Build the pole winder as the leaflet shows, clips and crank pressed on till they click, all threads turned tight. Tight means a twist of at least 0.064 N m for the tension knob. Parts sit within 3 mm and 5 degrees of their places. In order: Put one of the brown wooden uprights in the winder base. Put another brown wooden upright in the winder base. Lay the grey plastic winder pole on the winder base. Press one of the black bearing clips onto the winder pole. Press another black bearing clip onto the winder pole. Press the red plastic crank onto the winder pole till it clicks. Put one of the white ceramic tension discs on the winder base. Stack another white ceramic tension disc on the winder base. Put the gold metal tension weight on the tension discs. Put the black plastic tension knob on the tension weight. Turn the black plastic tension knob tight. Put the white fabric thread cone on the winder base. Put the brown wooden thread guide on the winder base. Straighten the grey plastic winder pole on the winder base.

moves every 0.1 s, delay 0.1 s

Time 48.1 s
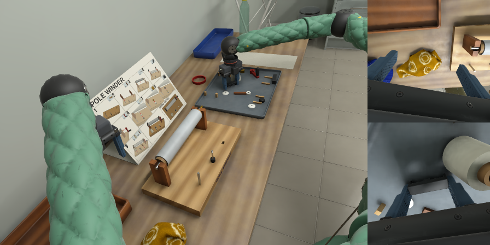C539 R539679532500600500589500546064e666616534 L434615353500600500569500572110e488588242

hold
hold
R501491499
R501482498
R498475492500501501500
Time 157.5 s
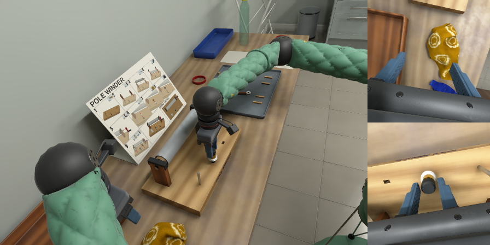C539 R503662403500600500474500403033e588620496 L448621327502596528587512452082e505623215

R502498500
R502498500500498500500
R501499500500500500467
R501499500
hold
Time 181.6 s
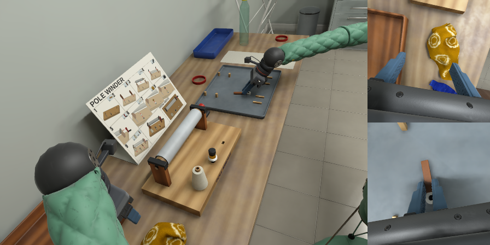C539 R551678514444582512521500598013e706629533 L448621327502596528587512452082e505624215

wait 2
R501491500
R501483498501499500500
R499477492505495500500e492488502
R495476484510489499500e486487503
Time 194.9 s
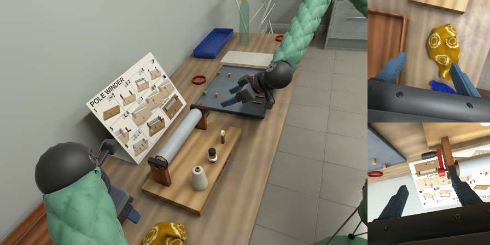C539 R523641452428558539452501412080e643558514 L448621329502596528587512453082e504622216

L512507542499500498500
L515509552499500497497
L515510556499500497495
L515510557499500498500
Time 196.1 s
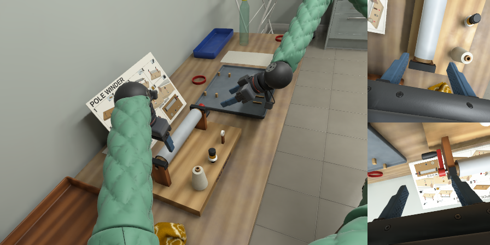C539 R523641453428558539452500412080e643558514 L465636392512597523588501452071e480589254

L505514509e494500513
L503507502
L502501500
hold
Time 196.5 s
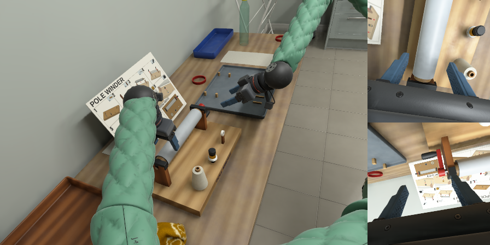C539 R523641452428558539452501412080e642558514 L467643398513597523588500452071e478588260

L501498501
hold
hold
L502503501
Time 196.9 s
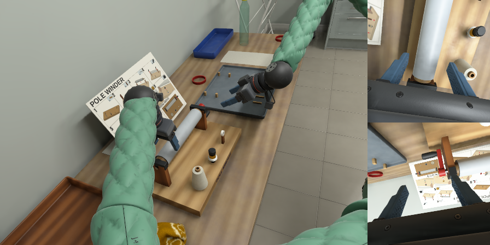C539 R523641452428558539452500412080e643558514 L467643398513597523588500452071e478588260

L502509502
L502514504
L502516504
L503514504
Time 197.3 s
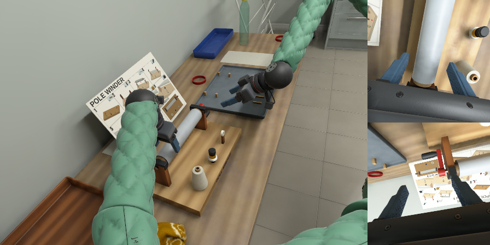C539 R523641452428558539452500412080e642558514 L467648399513597523588500452071e477590261

L504512503
L503510503
L502508502e497498509
L502504501e498497508
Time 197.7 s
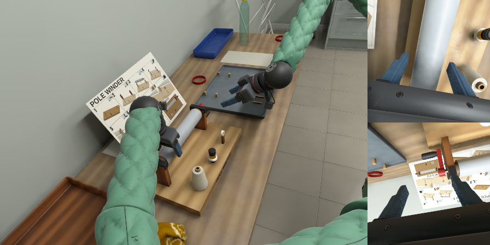C539 R523641452428558539452500412080e643558514 L468654400513597523588500452071e476590263

Le498499506
hold
L501498500500500500460
L501498500500500500460
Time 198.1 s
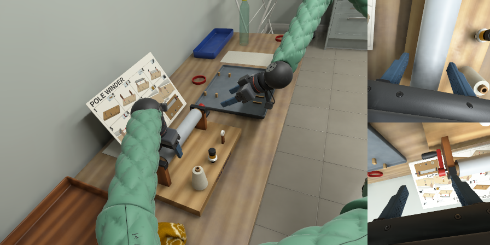C539 R523641452428558539452500412080e643558514 L468655401512597523588500452071e476590263

L501498500500500501460
L502498500500500501460
L502498500500500500490
L501498500500500501490
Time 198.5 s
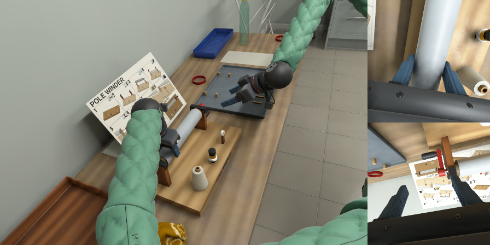C539 R523641452428558539452500412080e643558514 L468655401512597523588501452049e476590263

L501498501501500503490
L501498500502500505500
L501498500502500506500
L501498500502500505500
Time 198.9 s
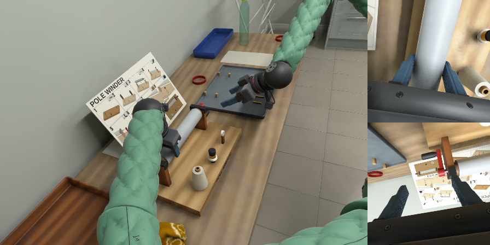C539 R523641452428558539452500412080e643558514 L468655401508596525588506452049e477590261

L501498500502500504500
hold
L501498500
hold
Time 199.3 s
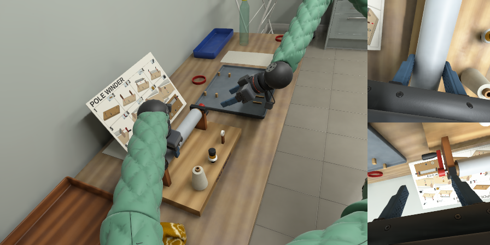C539 R523641452428558539452500412080e643558514 L467655401503596528587511452049e477591260

hold
hold
L501498499500499500533
hold
hold
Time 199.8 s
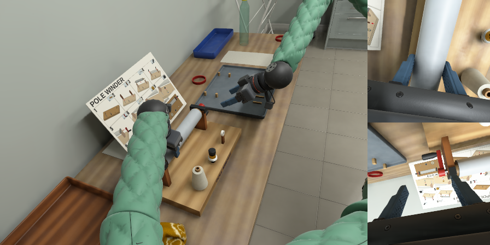C539 R523641452428558539452500412080e643558514 L467655401503596528587511453052e477591260

hold
hold
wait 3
L501497500
L502491500
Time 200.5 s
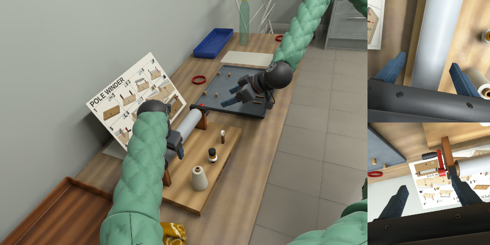C539 R523641452428558539452500412080e643558514 L467654401503596528588511453082e477591260

L503484499
L504475499
L504469499e501490504
L504467499e501488504
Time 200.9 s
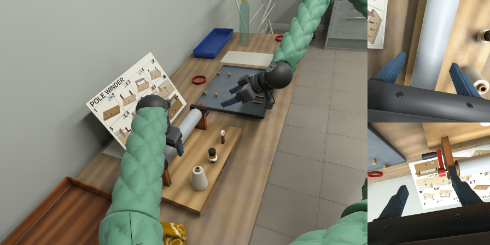C539 R523641452428558539452500412080e643558514 L468647400503596528588511453082e478589259

L504466498e501490503
L503462497e501491504
L502458496e502489504
L501456496e502488504
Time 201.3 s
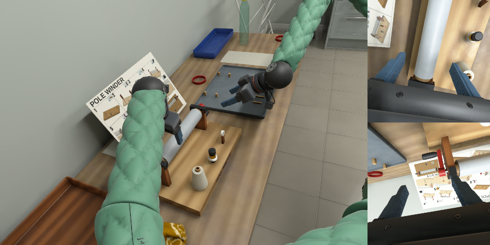C539 R523641452428558539452500412080e643558514 L469632399503596528588511453082e480584258

L502455496e502486505
L502465497e500491506
L501476499e499494506
L501489500
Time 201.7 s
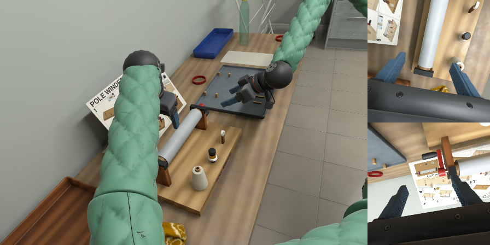C539 R523641452428558539452500412080e643558514 L469616398503596528588511453082e481580258

hold
hold
hold
hold
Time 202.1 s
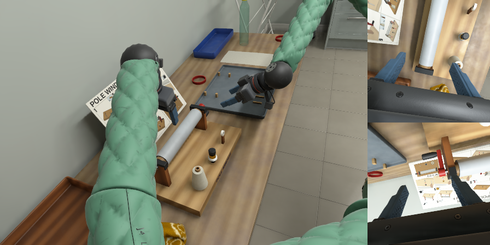C539 R523641452428558539452500412080e643558514 L469615398503596528588511453082e481580258

hold
hold
hold
hold
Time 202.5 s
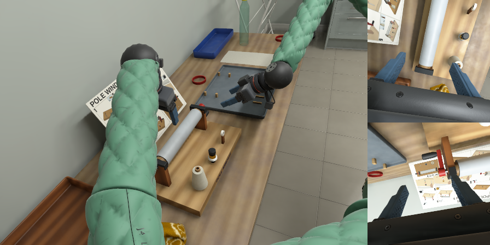C539 R523641452428558539452500412080e643558514 L469615398503596528588511453082e481580258

hold
hold
hold
hold
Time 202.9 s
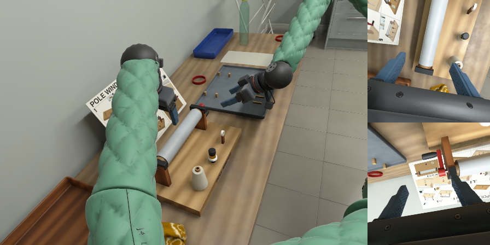C539 R523641452428558539452500412080e643558514 L469615398503596528588511453082e481580258

done
